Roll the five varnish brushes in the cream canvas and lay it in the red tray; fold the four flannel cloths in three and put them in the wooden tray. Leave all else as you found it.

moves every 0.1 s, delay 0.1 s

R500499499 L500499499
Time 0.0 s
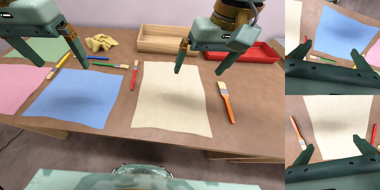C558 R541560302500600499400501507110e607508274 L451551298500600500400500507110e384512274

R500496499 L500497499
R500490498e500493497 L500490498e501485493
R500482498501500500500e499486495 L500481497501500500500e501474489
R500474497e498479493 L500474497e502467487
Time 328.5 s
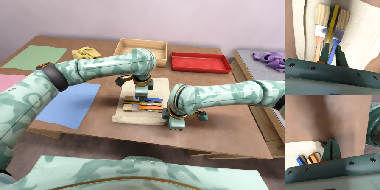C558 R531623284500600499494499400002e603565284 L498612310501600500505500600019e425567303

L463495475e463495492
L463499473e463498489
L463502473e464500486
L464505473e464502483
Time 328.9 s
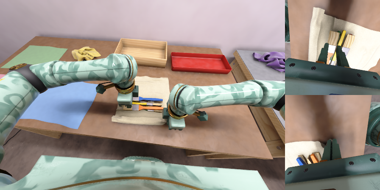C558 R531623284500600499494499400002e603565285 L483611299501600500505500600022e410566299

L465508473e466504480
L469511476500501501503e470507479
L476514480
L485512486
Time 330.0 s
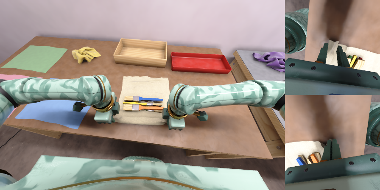C558 R531623284500600499494499400002e603565285 L468618288500600500506500600025e396570289

hold
L500500500
L500500500
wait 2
L506495503500500500511
L512491507500500500525
L520489512
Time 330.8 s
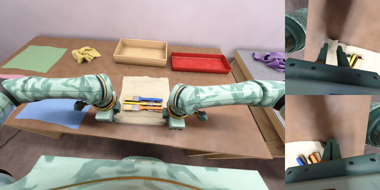C558 R531623284500600499494499400002e603565285 L470617289500600500506500600025e397569290

L525490515500500500540
L530491517
L532493518500500499530
L533496518e532502513
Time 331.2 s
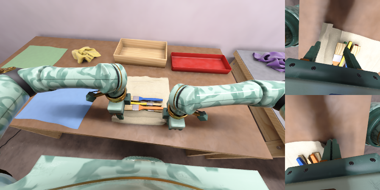C558 R531623284500600499494499400002e603565285 L481613296500600500506500600078e407566297

L533500519e533505511
L533505518500501500500e533507508
L531509517e532509505
L527515514
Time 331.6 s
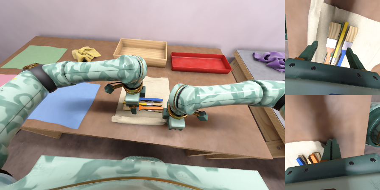C558 R531623284500600499494499400002e603565285 L496614304499600499507501600079e424568302

L521521512501500499503
L513522508
L506519503
L502511500500500500500
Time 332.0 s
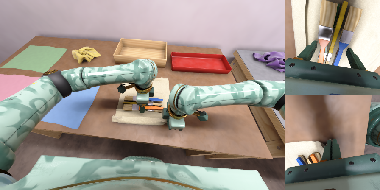C558 R531623284500600499494499400002e603565285 L503622308500600500507500600082e430574301

hold
hold
L499500500501500500497
hold
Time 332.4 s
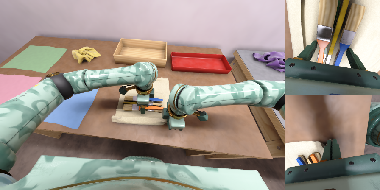C558 R531623284500600499494499400002e603565285 L503623308500600500507500600080e430575301

L500500499500500500497
hold
L500500499500500500497
hold
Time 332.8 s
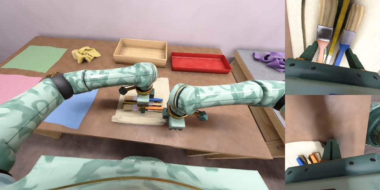C558 R531623284500600499494499400002e603565285 L503623308500600500507500600074e430575301

L500499500500500500497
L500499500
L500499500500500500497
hold
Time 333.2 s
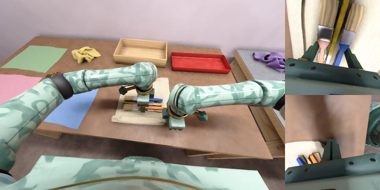C558 R531623284500600499494499400002e603565285 L503623308500600500507500600068e430575301

L500500499500500500497
hold
L500500499500500500497
L500499500
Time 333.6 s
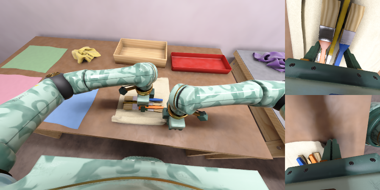C558 R531623284500600499494499400002e603565285 L503623308500600500507500600062e430575301

L500499500500500500497
hold
L500500499500500500497
hold
